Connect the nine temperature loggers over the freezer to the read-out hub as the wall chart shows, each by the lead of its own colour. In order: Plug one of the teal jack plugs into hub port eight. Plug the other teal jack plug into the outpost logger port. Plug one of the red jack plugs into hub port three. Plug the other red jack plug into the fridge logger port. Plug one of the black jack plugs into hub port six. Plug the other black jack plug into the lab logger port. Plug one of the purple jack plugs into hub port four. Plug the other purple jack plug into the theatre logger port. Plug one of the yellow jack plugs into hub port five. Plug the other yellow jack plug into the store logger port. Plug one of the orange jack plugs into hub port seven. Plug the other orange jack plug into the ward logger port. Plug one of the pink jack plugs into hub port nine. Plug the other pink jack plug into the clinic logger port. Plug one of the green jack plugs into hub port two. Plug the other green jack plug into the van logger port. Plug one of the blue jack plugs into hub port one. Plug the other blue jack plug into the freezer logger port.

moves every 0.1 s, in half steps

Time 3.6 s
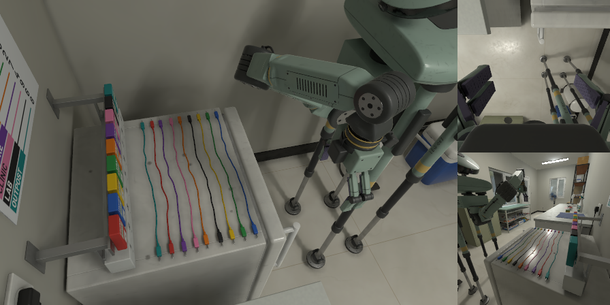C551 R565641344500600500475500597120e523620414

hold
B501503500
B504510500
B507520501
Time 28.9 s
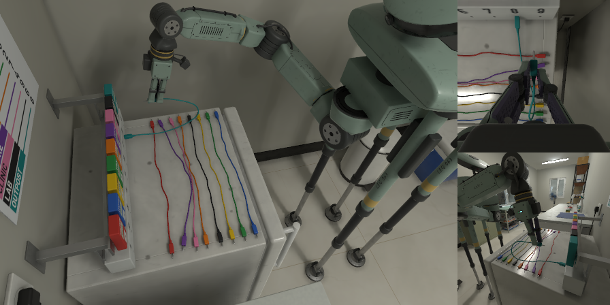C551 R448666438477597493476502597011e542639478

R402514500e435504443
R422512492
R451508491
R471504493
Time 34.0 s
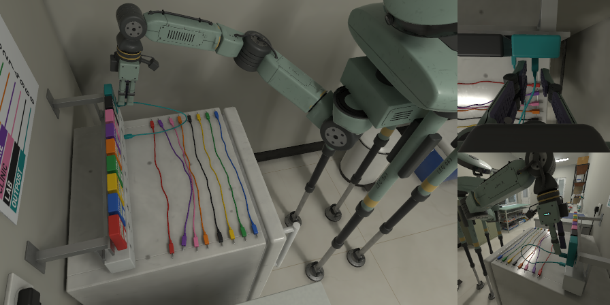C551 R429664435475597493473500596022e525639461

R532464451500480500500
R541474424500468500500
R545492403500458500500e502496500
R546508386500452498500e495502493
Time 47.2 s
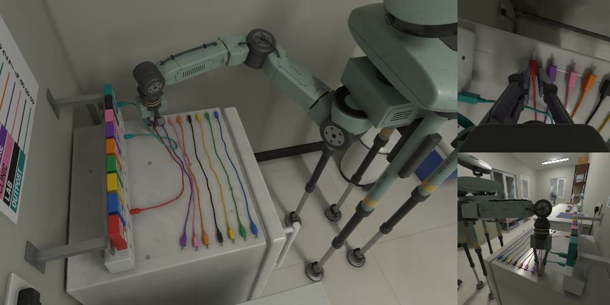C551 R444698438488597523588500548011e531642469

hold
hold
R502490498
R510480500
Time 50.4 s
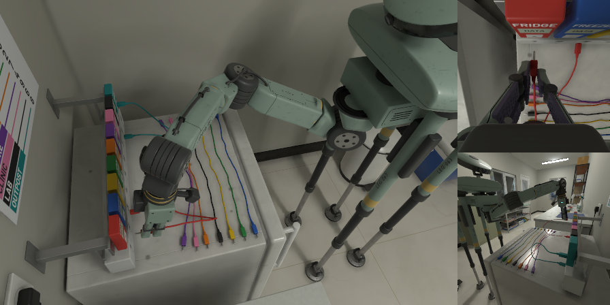C551 R462668329476597494475500597011e511633412

R486500499
hold
hold
hold
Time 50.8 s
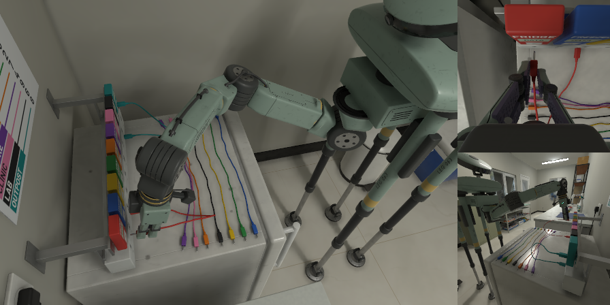C551 R460668328475597494475500597011e511634412

R490500500
R482500497
R479502494
R481502494500500502500
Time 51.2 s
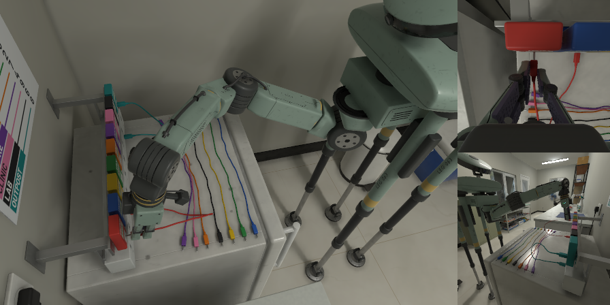C551 R457668327475597494475500597011e511634409

R480502496
R478502498499500504500
R480502498
R480504500
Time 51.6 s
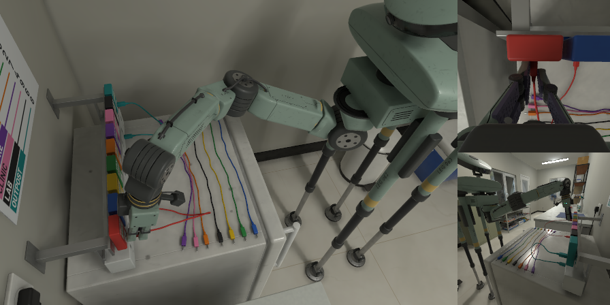C551 R454668327475597494475500597011e511635407

hold
R489502502
R496502501
R502500502500502500500
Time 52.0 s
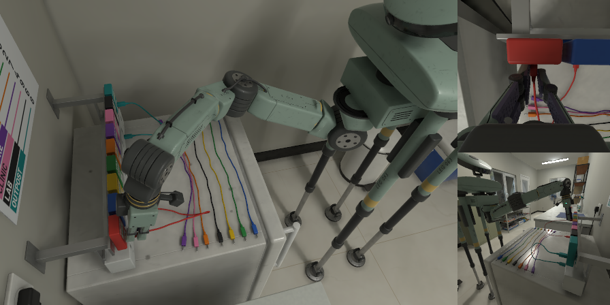C551 R454668327474596493475500597011e511635407

R502498502
hold
hold
R502498502500500500511
hold
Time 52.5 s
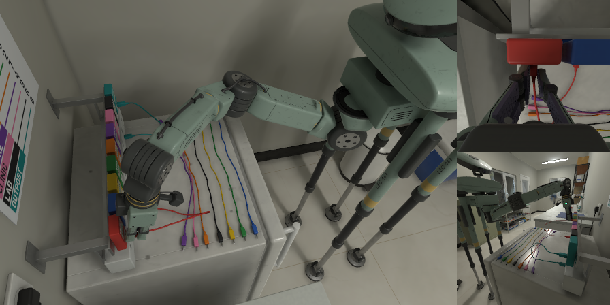C551 R454668327475597493475500597011e511635407

hold
hold
hold
hold
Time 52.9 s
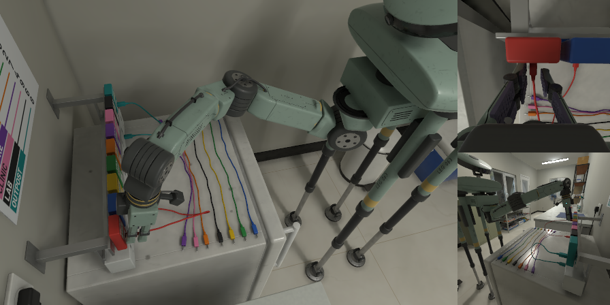C551 R454668327475597493475500597022e511635407

R502496500
R506486501
R510476510500504500500e507480507
R515466527500508500500
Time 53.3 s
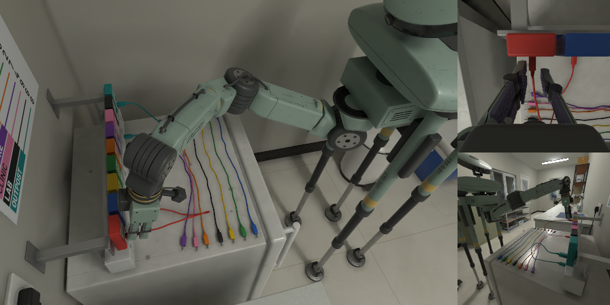C551 R456664329475597494477500597022e511633408

R517464550500516500500
R518470577500524500500
R518482599500530500500e517480585
R517492617500536498500e523482596
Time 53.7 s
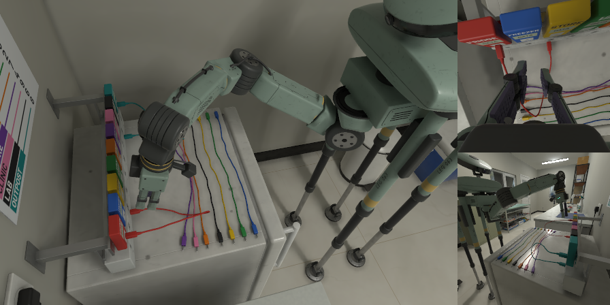C551 R460659346473596498495500600022e514628422

R515498625500540498500e527488597
R514504631500544498500e531494597
R515506629500544498500e536496592
R516506631500542498500e540496589
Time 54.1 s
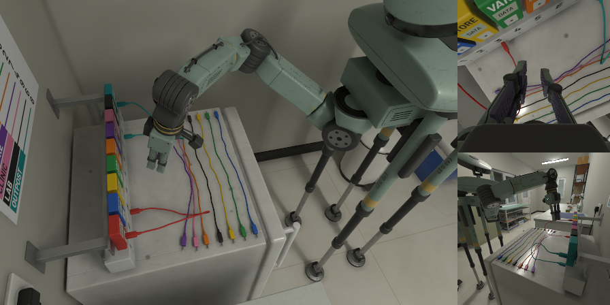C551 R463660374474596506527501596022e521627443

R516508631500542498500e545498584
R514510631500542498500e548500580
R513510629500542498500e550502572
R515510629500542498500e552502569
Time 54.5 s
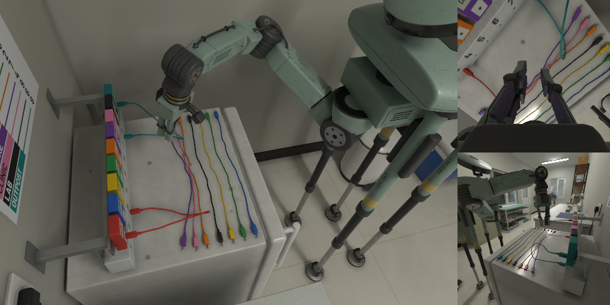C551 R467662402478597514555501584022e532627461

R515514627502542498500e553506563
R513520627502542498500e552508559
R513528625500542498500e552514557
R513536625500542500500e553516553
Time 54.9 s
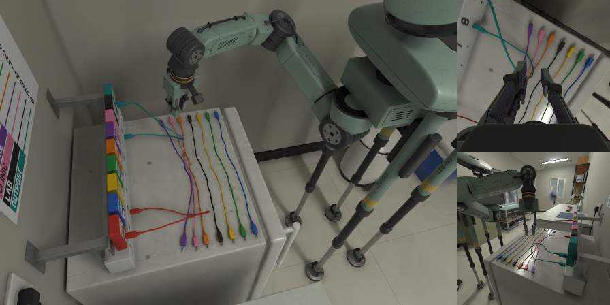C551 R470666429484597520578501562022e543629474

R512546618500542500500e548522548
R512554608500540498500e539524540
R511562596502538498500e533524533
R508562575502534500500
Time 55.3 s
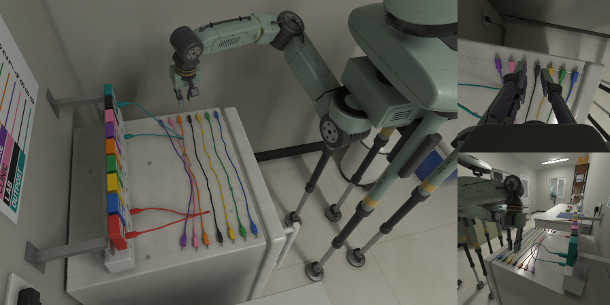C551 R472679451491597524593500537022e553634484

R505552548502526500500
R503542527500518500500
R500526512500510500500
hold
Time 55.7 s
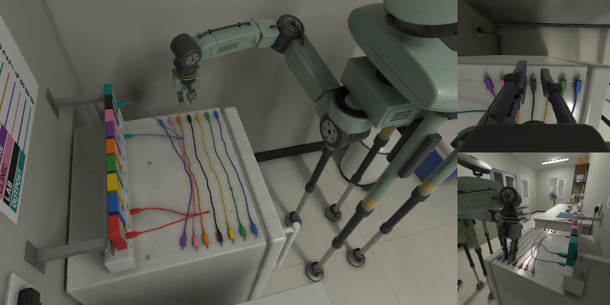C551 R473686457493597525597500526022e554638486

hold
hold
hold
R500512500
R503526496500502500500
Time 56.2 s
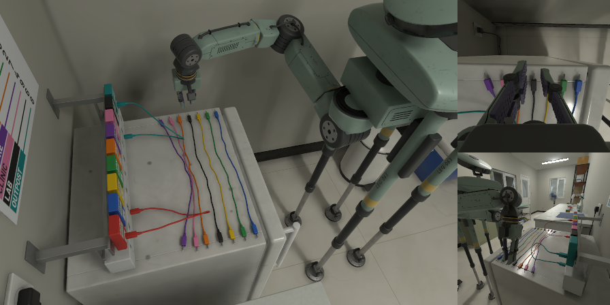C551 R473687457493597525597500526022e554639486

R505540485e498510502
R507542471500502500500
R512534459
R512524456
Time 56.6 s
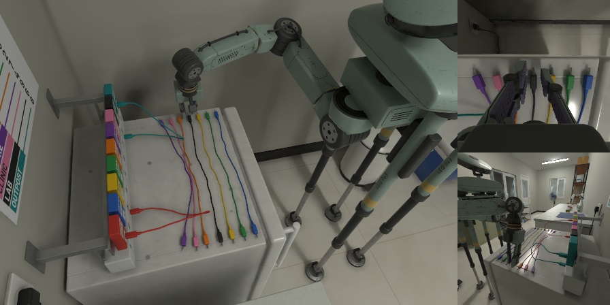C551 R474695451494597525597500524022e553641486

R509516463
R504508478500500500478
R504504491
hold
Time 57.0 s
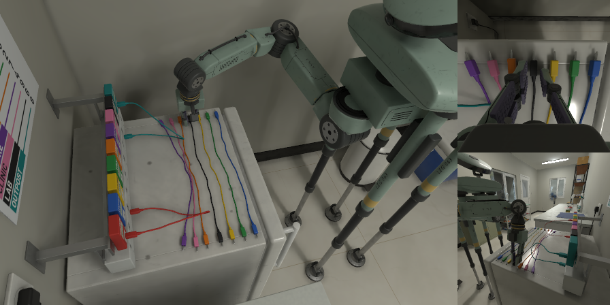C551 R476698446494597525597500524017e551642486

R500500500
hold
hold
hold
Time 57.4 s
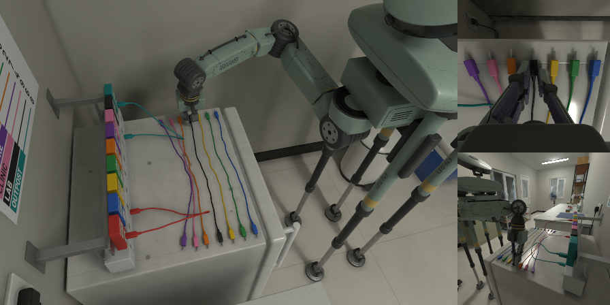C551 R476698446494597525597500524011e551642486

hold
R500490500500498500500
R500480500500494500500
R500470498500484500500
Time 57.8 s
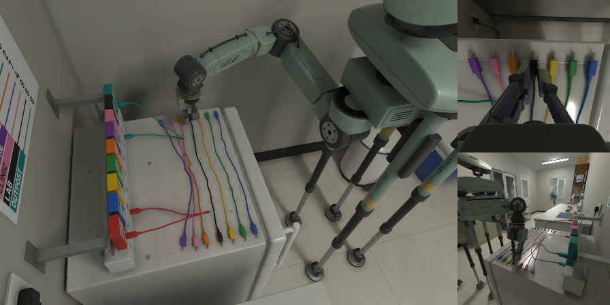C551 R476695446493597525596500528011e551642486

R502464498500470500500e514484503
R503460496500454500500e523486508
R505460495500440500500e526496513
R505464493500432500500e526506515
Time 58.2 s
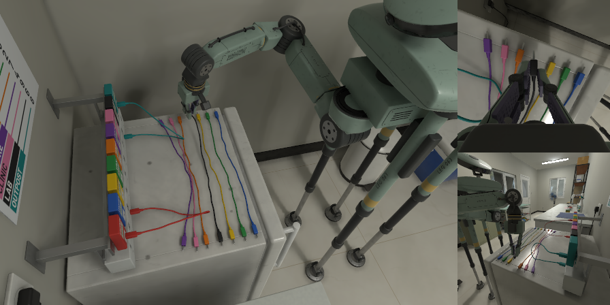C551 R477686445484597521579500561011e556640487

R503466493500428500500e524510515
R501464486500428500500e518510512
R501460474500426500500e509510508
R499452453500428500500e491502496
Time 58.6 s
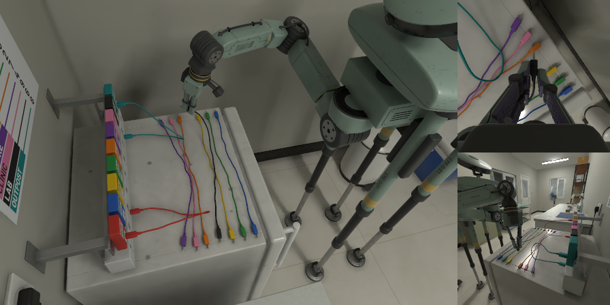C551 R477678440476597510537500593011e560642490

R494444432500430500500e472494485
R488436410500432500500e453486471
R480438401500438500500e437482458
R461446395500448500500e423478443
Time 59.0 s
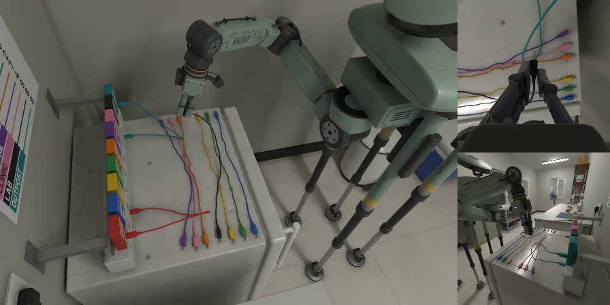C551 R473665421474597497488500599011e550639484

R439464401500464500500e417480432
R420486414500480500500e420486426
R411506422e426494425
R418536440
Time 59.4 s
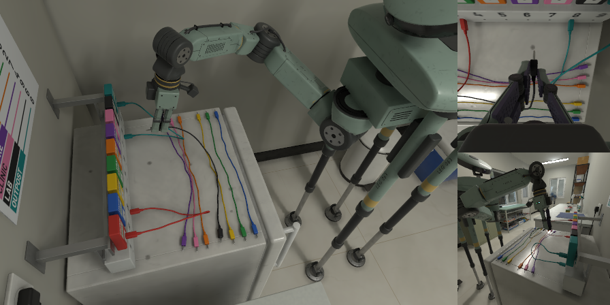C551 R457663402476597494475500597011e532636468

R429564454499500504500
R444590473
R460602486e478548496
R472596495e489542504
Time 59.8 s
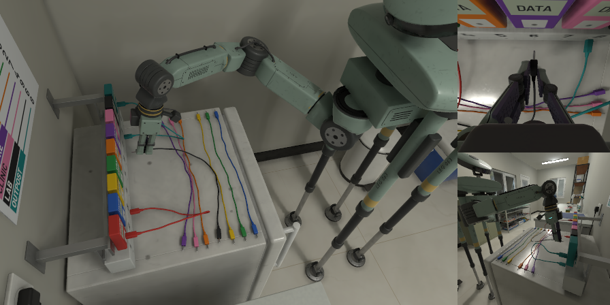C551 R446681397475597494475500597011e524644462

R480576496e491534502
R486552497
R492530499
hold
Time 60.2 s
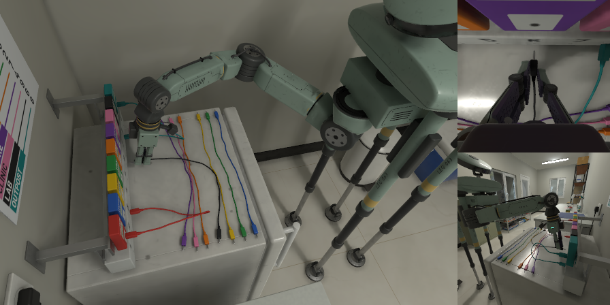C551 R443691396475597493475500597011e522649462

R500504502
hold
hold
R492500499
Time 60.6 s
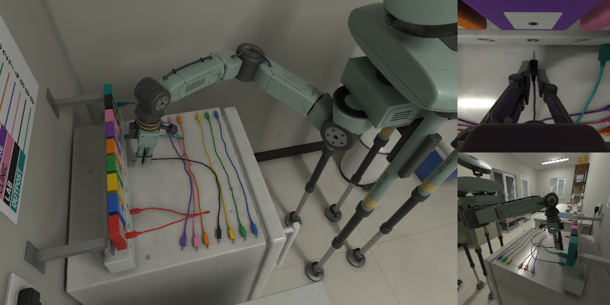C551 R443691396475597493475500597011e523650462

R482500497
R479500494
R481500494
R481500494
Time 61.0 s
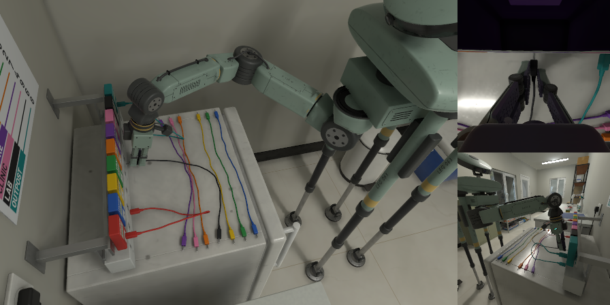C551 R439691395476597493475500597011e520650459

R478502496499500504500
R482502497
R482502497499502506500
R484502497
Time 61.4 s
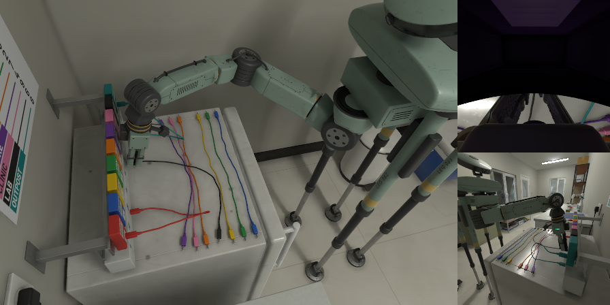C551 R437691395475596493475500597011e519651457

R490502498
R496500501500500502500
R502500502500500500500
hold
R502500502
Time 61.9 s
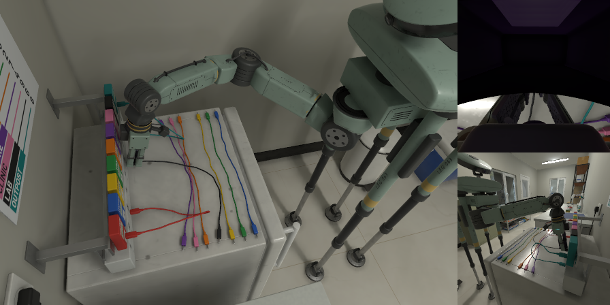C551 R437691395475596493475500597011e519651457

hold
hold
R502500502500502498511
hold
R500498500500500500500
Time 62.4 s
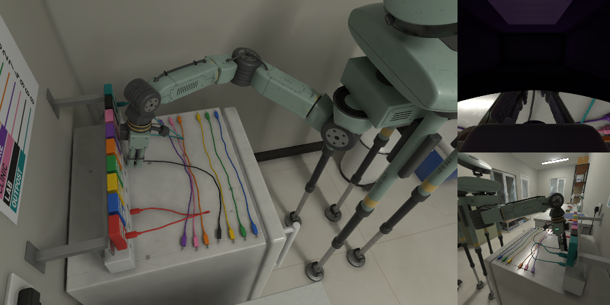C551 R437691395475597493476500597019e519651457

R500498500
R502494500
R508486501e507486505
R517470497500496500500
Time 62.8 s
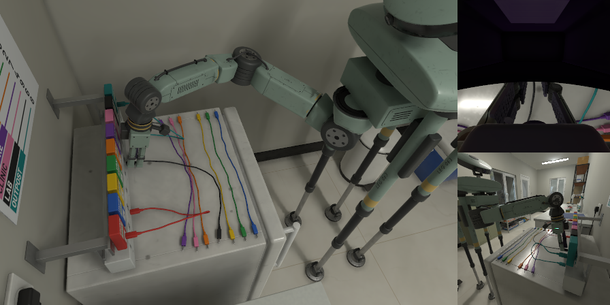C551 R438690395475597493475500597022e520649458

R530452489500488500500
R548438472500478500500
R565430457500466500500
R576428441500456500500e509468498
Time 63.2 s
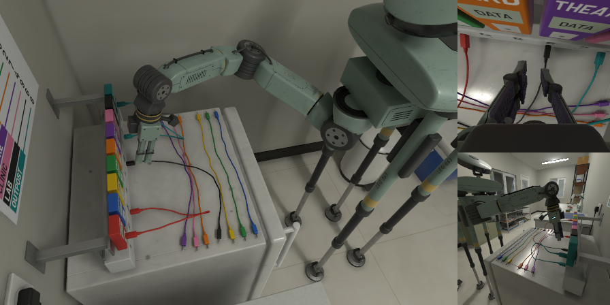C551 R448678390476596489461500592022e522645459

R582430430500448498500e504468489
R586434422500444498500e497474481
R588442419500442498500e491480474
R593454418500440498500e487488471
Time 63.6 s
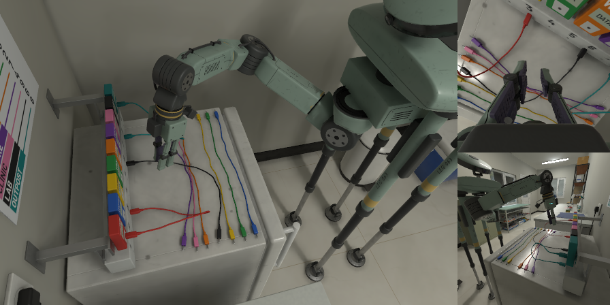C551 R466664374481597482428500570022e522639456

R596468412500440498500e482496466
R596484412500442498500e479500461
R598494409500442498500e476504455
R593500416498446500500e475506451
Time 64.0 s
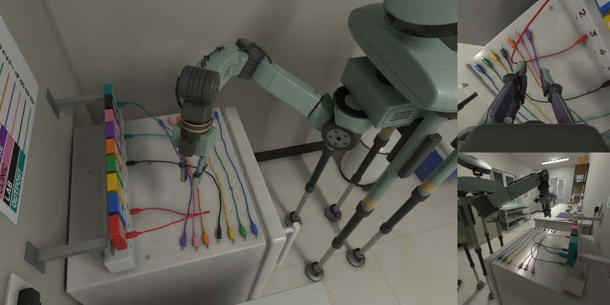C551 R486659355491597476406499533022e518638448

R583500424498452500500e477506451
R566500441498462498500e481504458
R544502459500474498500
R522500478500486498500
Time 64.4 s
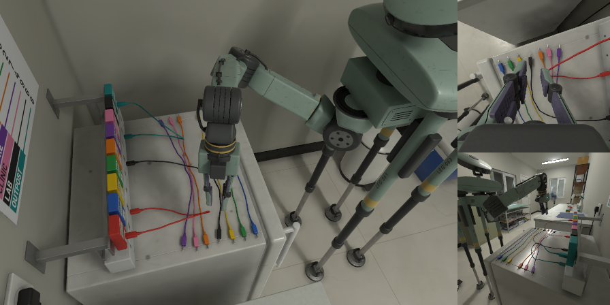C551 R501659342498597475400500505022e514638439

hold
hold
hold
R501506486
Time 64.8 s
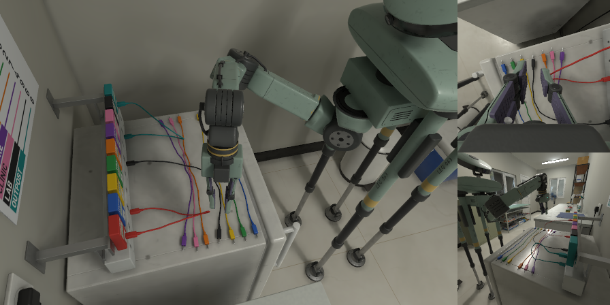C551 R502659341500597475400500502022e514638438

R501516472
R500532455
R499548451
R499566459e488524479
